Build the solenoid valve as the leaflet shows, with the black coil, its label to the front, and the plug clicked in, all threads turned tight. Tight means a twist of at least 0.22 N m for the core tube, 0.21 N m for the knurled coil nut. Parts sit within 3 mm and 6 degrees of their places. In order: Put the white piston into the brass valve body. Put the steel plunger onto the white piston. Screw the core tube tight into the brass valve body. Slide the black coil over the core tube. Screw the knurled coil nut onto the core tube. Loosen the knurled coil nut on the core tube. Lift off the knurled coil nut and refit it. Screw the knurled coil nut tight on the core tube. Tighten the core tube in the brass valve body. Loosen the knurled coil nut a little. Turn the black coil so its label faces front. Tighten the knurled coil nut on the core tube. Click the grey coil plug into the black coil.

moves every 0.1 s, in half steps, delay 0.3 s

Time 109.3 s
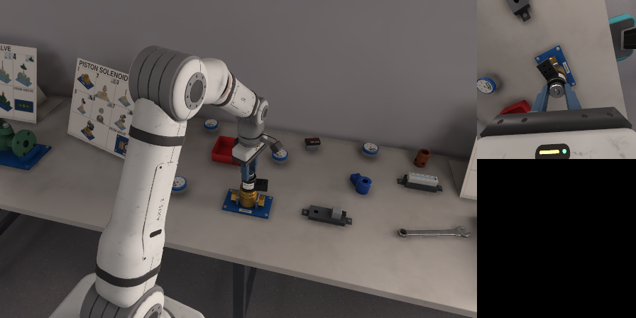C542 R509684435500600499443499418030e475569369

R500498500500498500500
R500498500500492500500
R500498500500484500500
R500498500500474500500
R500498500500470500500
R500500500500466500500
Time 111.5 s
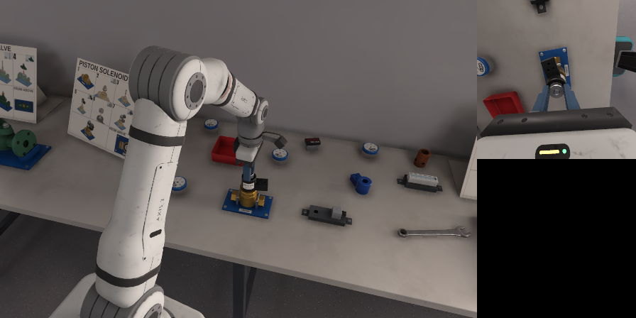C542 R509684435500600499465499406028e475569369

hold
R500492500502458500500
R500492500502418500500
R500494500500432500500
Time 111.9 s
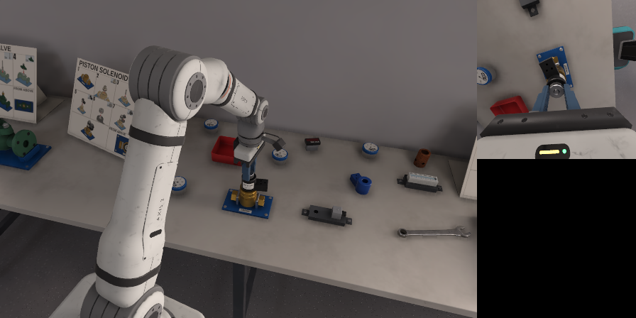C542 R509684435500600499456499410029e475569369

hold
hold
R500494500500498498500
hold
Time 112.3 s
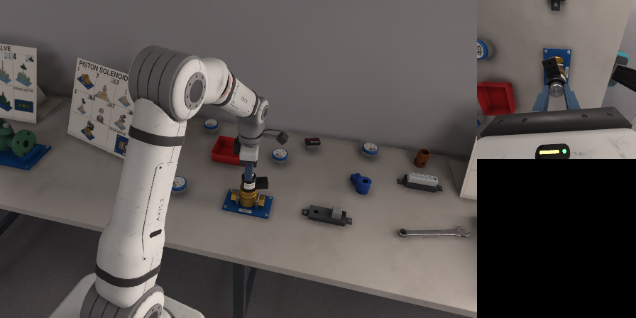C542 R509684435499600499491499400028e475569369

hold
R500496500500504500500
R500496500500510500500
R500498500500520500500
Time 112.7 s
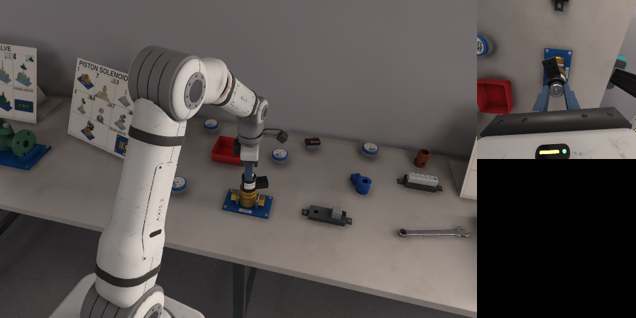C542 R509684435500600499493499400028e475569369

R500500498500530500500
R498502498500534500500
R498504498500536500500
R498506496500534500500
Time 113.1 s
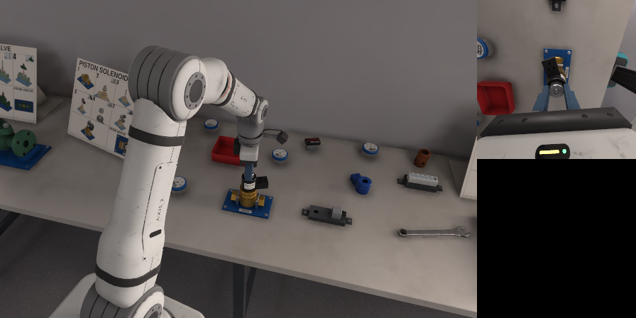C542 R509684435500600499487499401028e475569369

R498508496500532500500
R498508496500524502500
R498510496498518502500
hold
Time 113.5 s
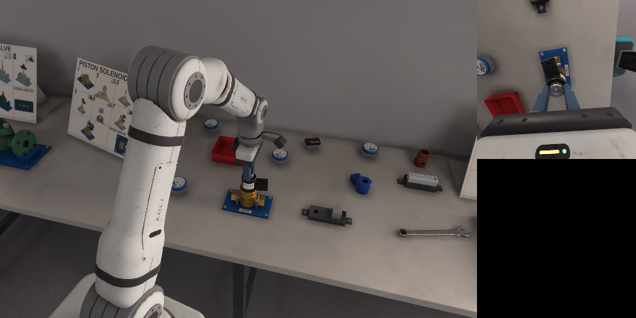C542 R509684435500600500465500406028e475569368

hold
hold
R498508496500458500500
R498508496500418500500
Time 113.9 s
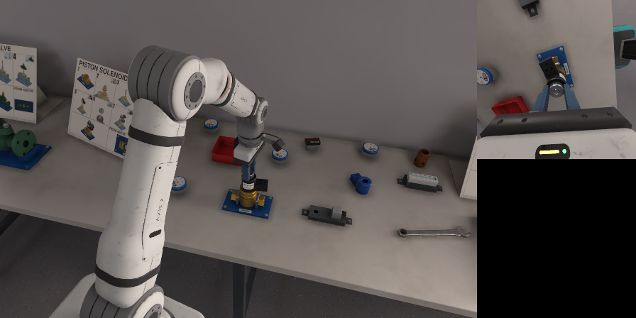C542 R509684435500600500454500411029e475569369

R498508496498432500500
R498508496498470500500
hold
hold
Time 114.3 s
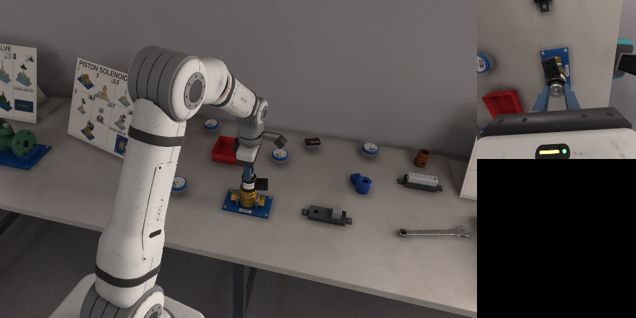C542 R509684435500600500480500402028e475569368

R500504498498482500500
R500500500498464500500
R500500500500434500500
R500500500500408500500
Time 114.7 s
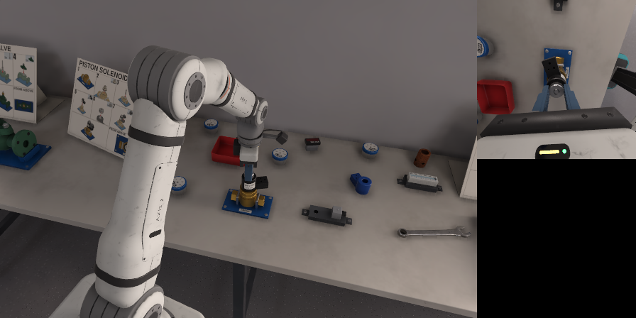C542 R509684435500600500491500400028e475569369

R500500500500394500500
R500500500500398500512
R500500500500434500500
hold
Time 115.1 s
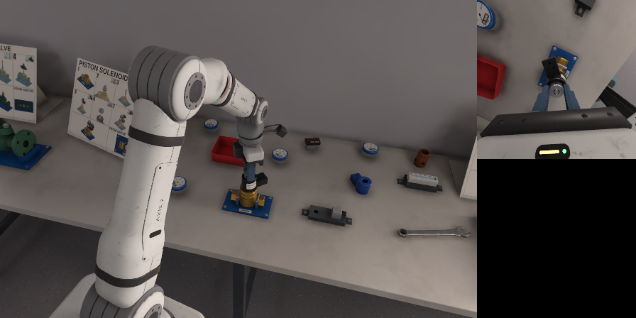C542 R509684435500600500534500406028e475569369

R500500500500496500500
R500500500500508500500
R500500500500546500500
R500500500500588500500
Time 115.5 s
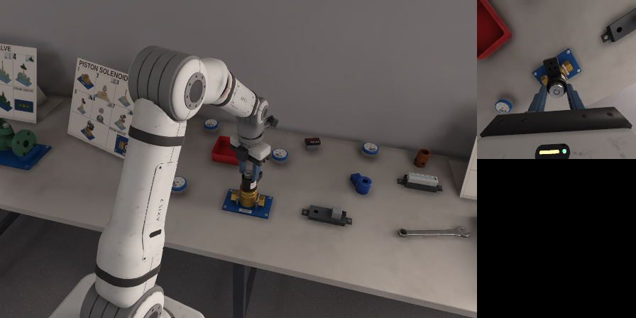C542 R509684435500600500574500433040e475569369

R500498500500610500500
R500498500500614500500
R500500500500614500500
R500500500500612500500
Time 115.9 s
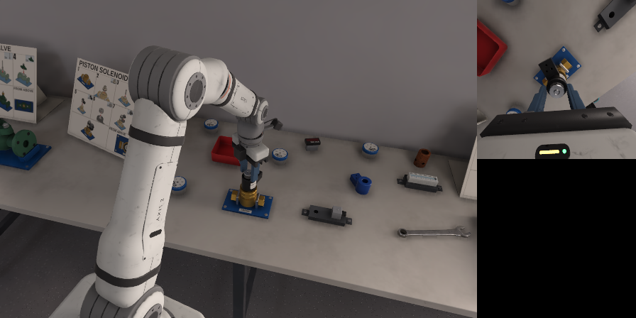C542 R509684435500600500550500413040e475569369

R500500500498612500500
R500500500498614500500
R500500500500614500500
R500500498500614500500
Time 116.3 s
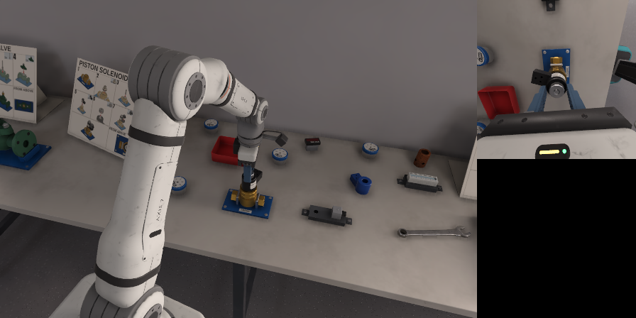C542 R509684435500600500471500404040e475569369

R500498498500614500500
R500500500500614500500
R500500500500614500500
R500500500500614502500
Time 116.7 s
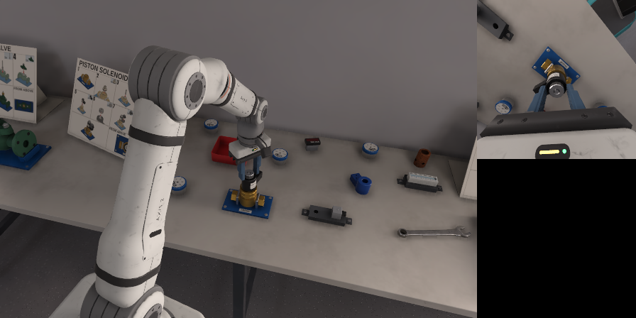C542 R509684435500600500410500456040e475569369

R500500500500614502500
R500500500500614500500
R500500500500612500500
R500498500500612500500
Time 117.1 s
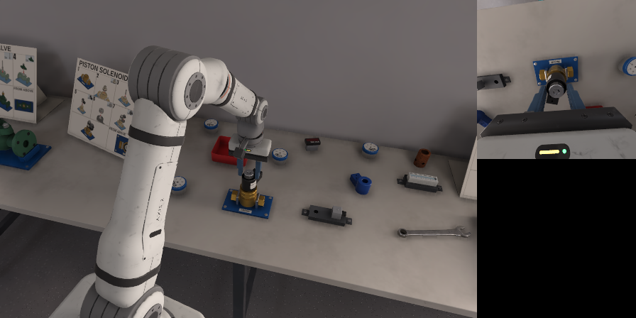C542 R509684435500600500407500537040e475569369

R500498498500614500500
R500500500500614500500
R498500500500614500500
R500500500500614500500
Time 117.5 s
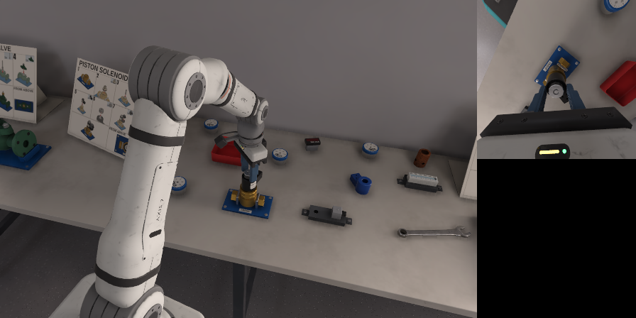C542 R509684435500600500463500593040e475569369

R500500500500614500500
R500500500500614502500
R500500500500614502500
R500500500500614500500
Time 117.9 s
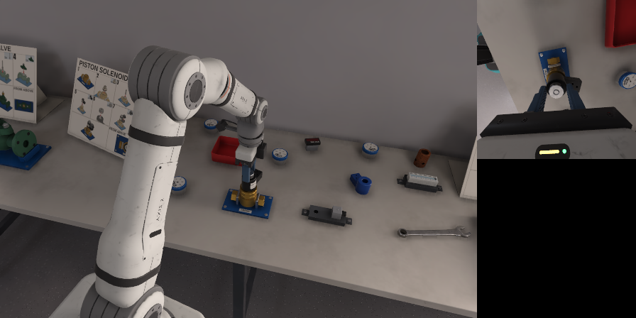C542 R509684435500600500543500590040e475569369

R500498498498614500500
R500498500500606500500
R500500500500568500500
hold
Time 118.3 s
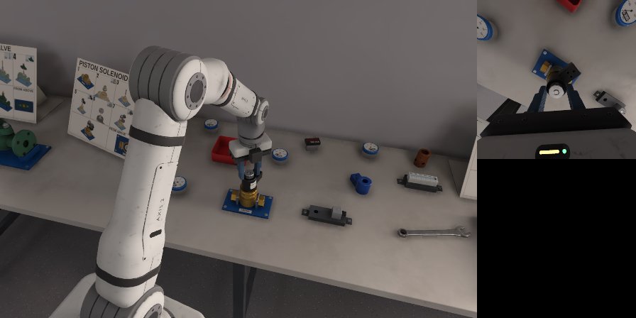C542 R509684435500600500596500529040e475569369

hold
R500500500500500500460
hold
hold
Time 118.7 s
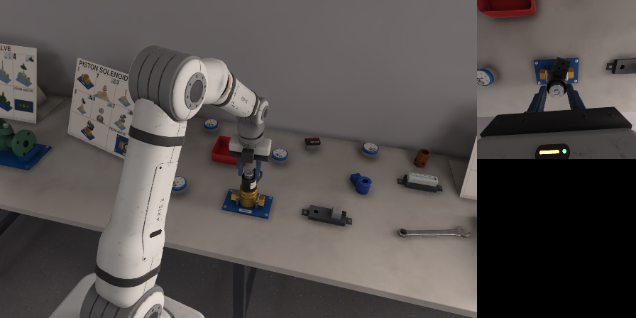C542 R509684435499600500598500479040e475569369

hold
hold
hold
R500498500500454500500
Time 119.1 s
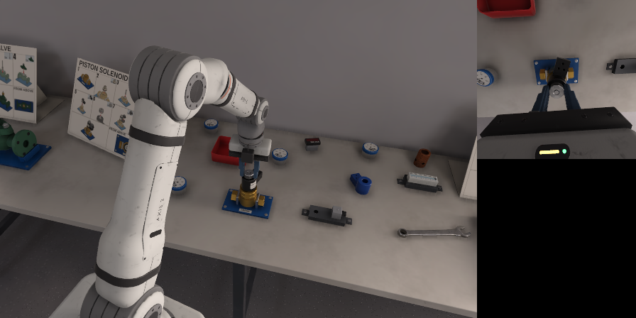C542 R509684435499600500598500479029e475569369

R500498500500408500500
R500498500500388500500
R500498500502386500500
R500498500502386500500
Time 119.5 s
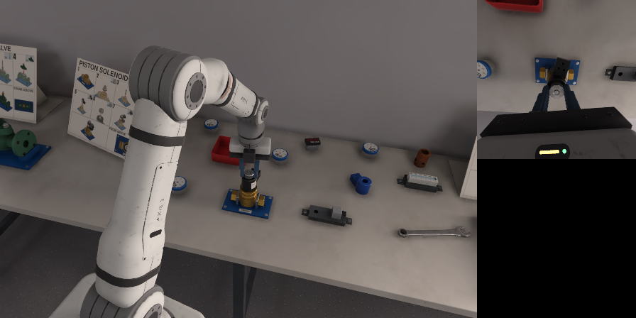C542 R509684435499600500600501500028e475569369

R500498500502386500500
R500498500500386498500
R500498500502386498500
R500498500502386500500
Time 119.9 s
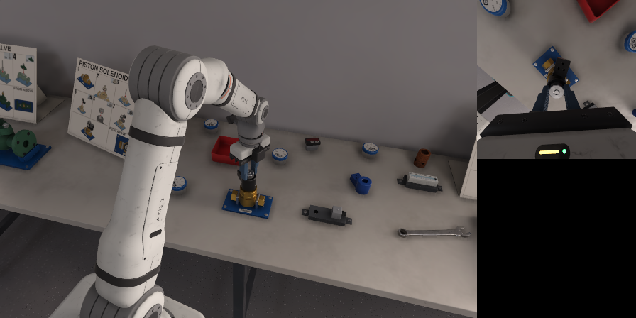C542 R509684435499600500568501573028e475569369

R500498500500386500500
R500498500500386500500
R500498500500386500500
R500498500500386500500
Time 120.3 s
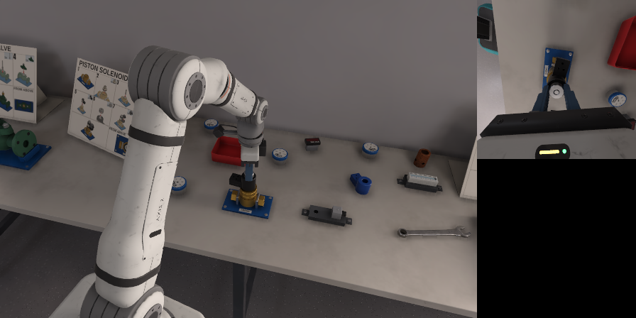C542 R509684435500600499492501600028e475569369

R500498500502388500500
R500498502502388500500
R500498502500386500500
R500498502500386500500
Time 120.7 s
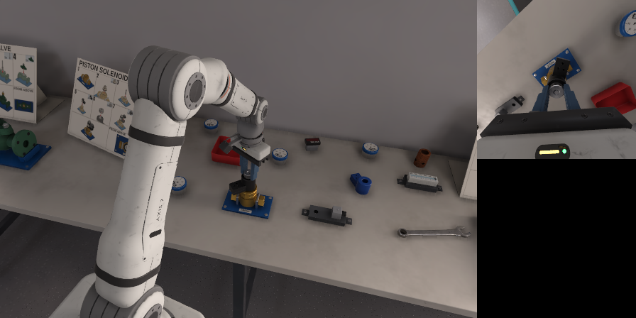C542 R509684435500600499422500562028e475569369

R500498502500386500500
R500498502500386500500
R500498502500386500500
R500498502500386500500
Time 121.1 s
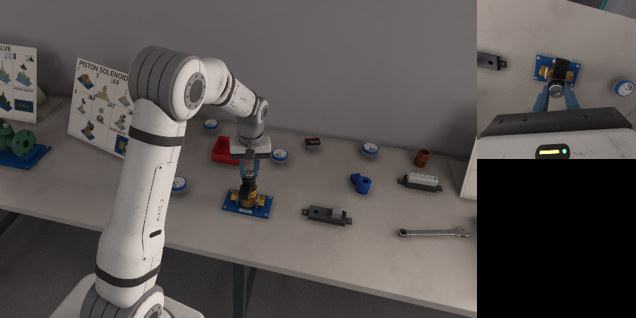C542 R509684435500600499401500485028e475569369

R500498500500386500500
R500498500500386502500
R500498500500386502500
R500498500500386500500
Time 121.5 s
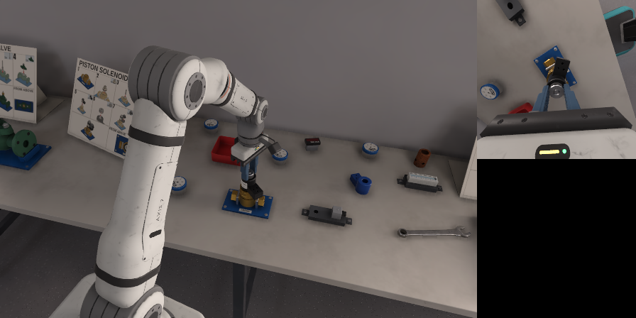C542 R509684435500600499444500417028e475569369

R500498500502386500500
R500498500502386500500
R500498500502394500512
R500498500502432500500
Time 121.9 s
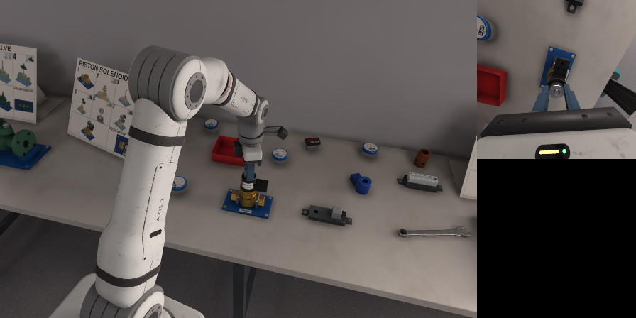C542 R509684435500600499523499403028e475569369

hold
R500500500500496500500
R500500500500508500500
R498500500500546500500
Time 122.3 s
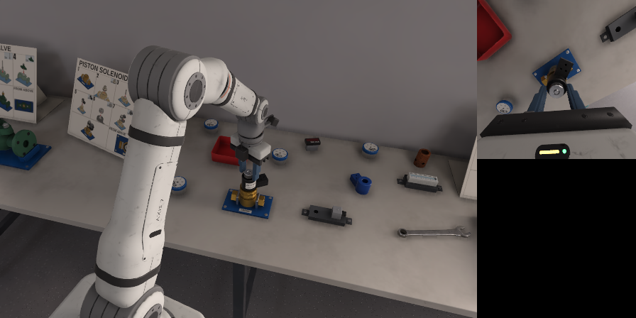C542 R509684435500600500574500433040e475569369

R498500498500588500500
R500500500500610500500
R500500500500614500500
R500500500500614500500
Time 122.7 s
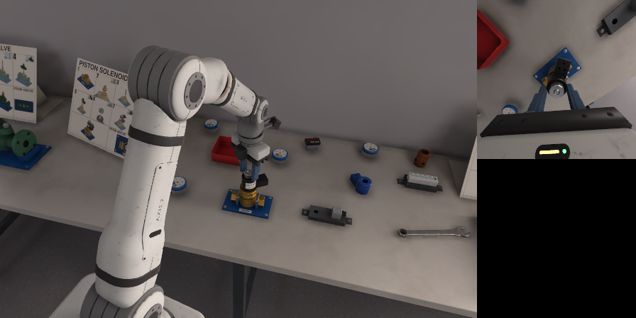C542 R509684435500600500558500419040e475569369

R500500500500614500500
R500500500500614502500
R500500500500612502500
R500500498498612500500
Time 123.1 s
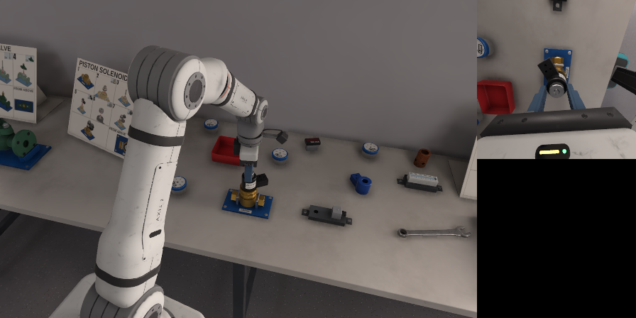C542 R509684435500600500480500402040e475569368

R500498500498614500500
R500498500500614500500
R500500500500614500500
R500500498500614500500
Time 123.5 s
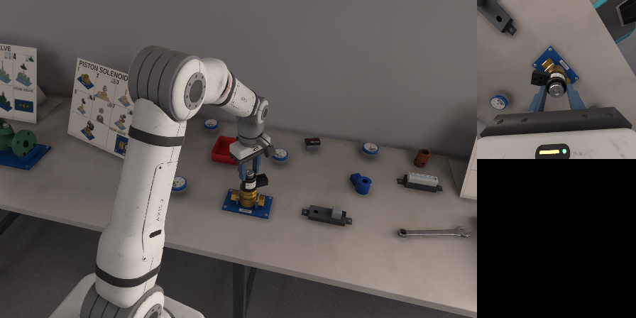C542 R509684435500600500415500447040e475569369

R500500500500614500500
R500500500500614500500
R500500500500614502500
R500500500500614502500
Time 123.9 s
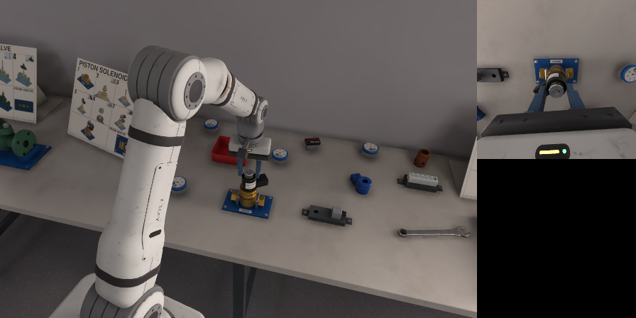C542 R509684435500600500404500527040e475569369

R500498500500614500500
R500498500498612500500
R500500500500612500500
R500500500500614500500
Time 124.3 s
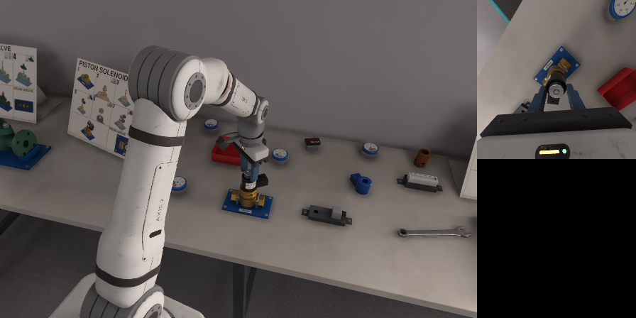C542 R509684435500600500454500589040e475569369

R500500498500614500500
R498500500500614500500
R500500500500614500500
R500498500500614500500
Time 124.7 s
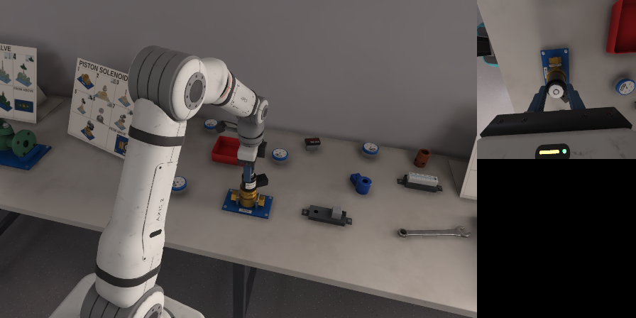C542 R509684435500600500534500594040e475569369

R500498500500614500500
R500500500500614500500
R500500500500606500500
R500500500500568500500
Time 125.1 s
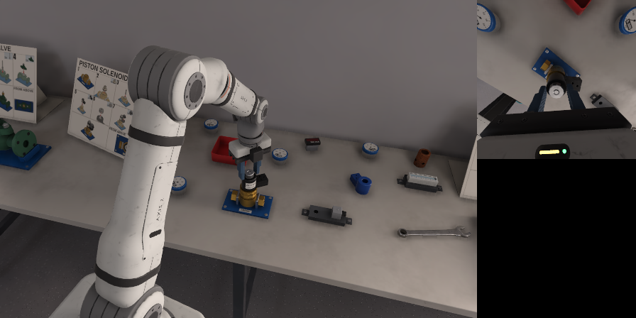C542 R509684435500600500592500539040e475569369

hold
R500500498500504500500
R500500500500500500460
hold
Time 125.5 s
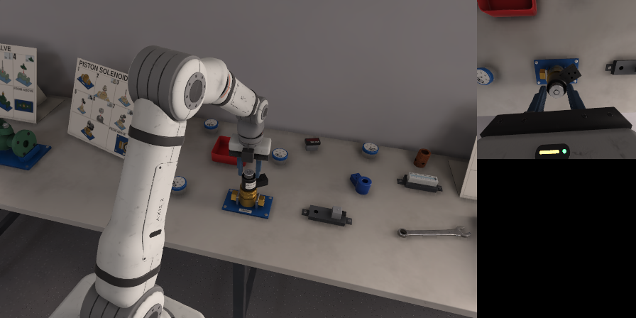C542 R509684435500600500598500479040e475569369

hold
hold
hold
hold
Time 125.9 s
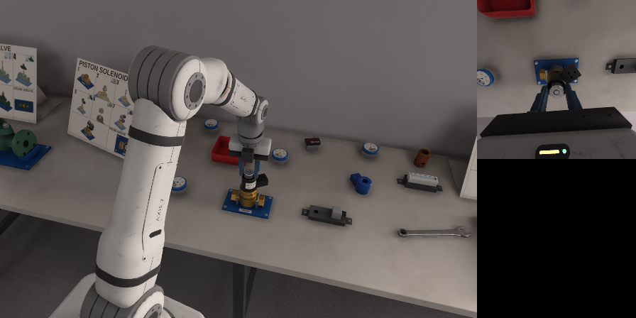C542 R509684435500600500598500479030e475569369

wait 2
R500500498500454500500
R500500498500408500500
R500500498500388500500
R500500498500386500500
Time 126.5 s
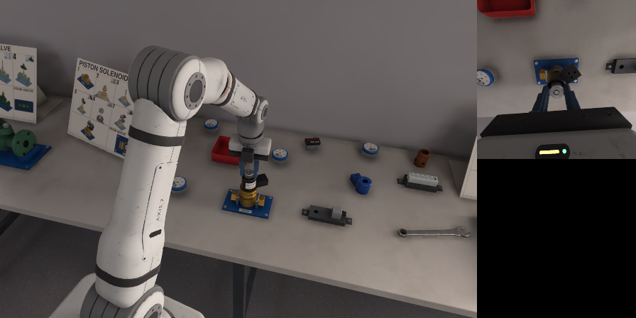C542 R509684435500600500598500481029e475569369

R500500498500386500500
R500500500500386500500
R502500500500386500500
R502500500502386500500
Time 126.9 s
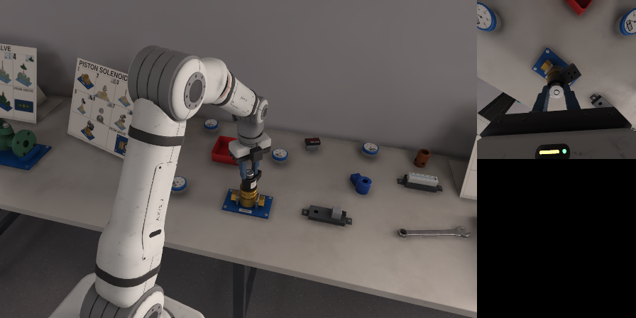C542 R509684435500600499581500558029e475569369

R502500500502386500500
R502500500500386500500
R502500500500386500500
R502500500502386500500
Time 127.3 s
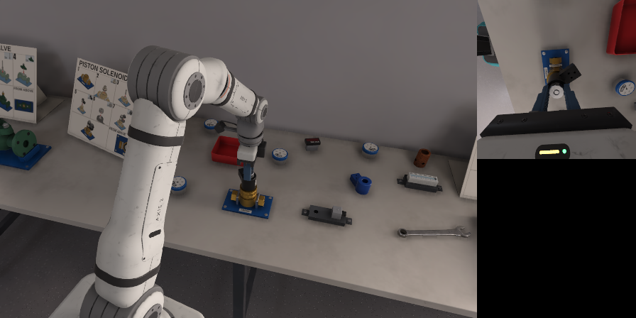C542 R509684435500600499513501599029e475569369

R502500502502386500500
R502500502502388500500
R500500502502388500500
R500500502502386500500
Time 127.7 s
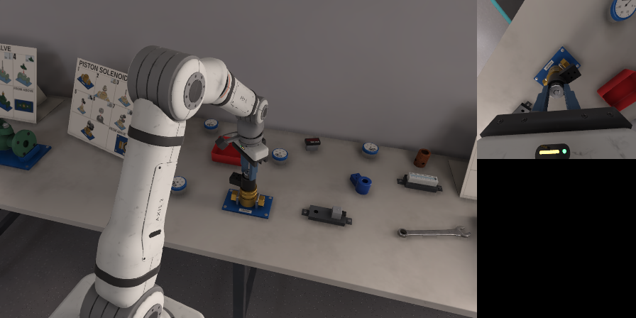C542 R509684435500600499436500577029e475569369

R500500502502386500500
R500500502500386500500
R500500502500386500500
R500500502500386500500
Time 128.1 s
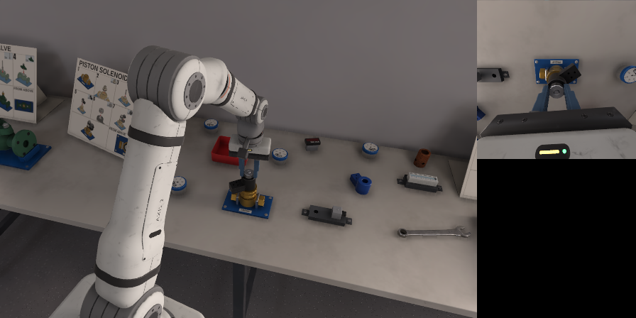C542 R509684435500600499400500506029e475569368

R500500502500386500500
R498500502500386500500
R498500502500386500500
R498500502500386502500
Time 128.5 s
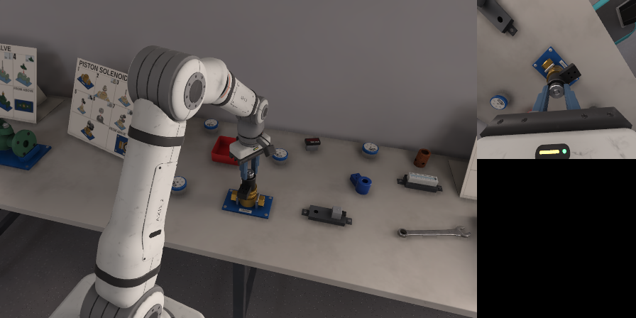C542 R509683435500600499428500431029e475569369

R498500500500386502500
R498500500500386500500
R498500500502386500500
R498500500502394500511
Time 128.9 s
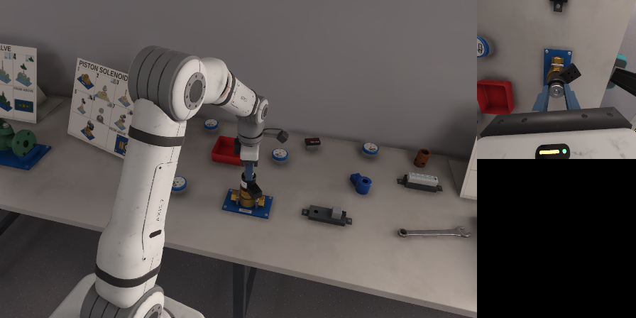C542 R509683435500600499502499400029e475569369

R498500500500432500500
hold
hold
R502498500502508502500
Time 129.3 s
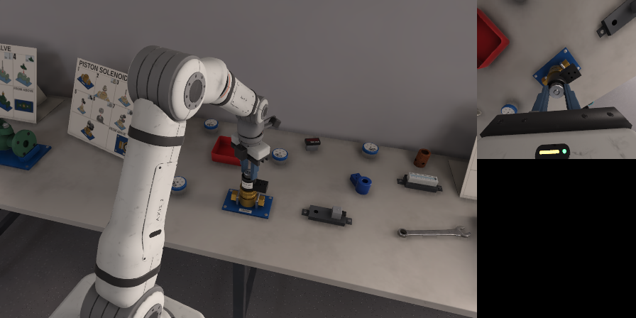C542 R509683435500600499571500430034e475569368

R500498500500546502500
R500500498500588500500
R500500500500608500500
R500498500500612500500
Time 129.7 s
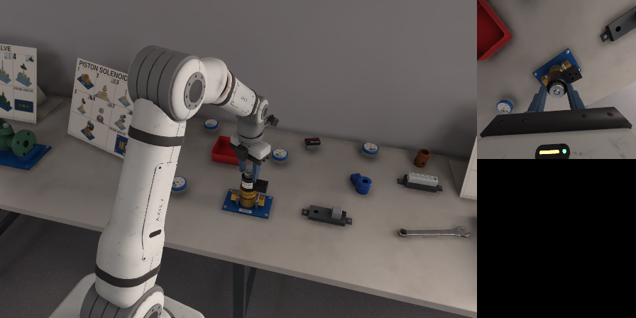C542 R509683435499600500571500429040e475569368

R500498500498614500500
R500500500498614500500
R500500500500614500500
R500500500500614500500
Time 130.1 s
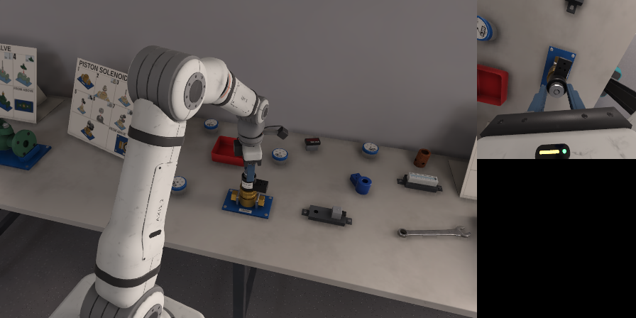C542 R509683435499600500501500400040e475569368

R500500498500614500500
R500500500500614500500
R500500500500614500500
R500500500498614500500
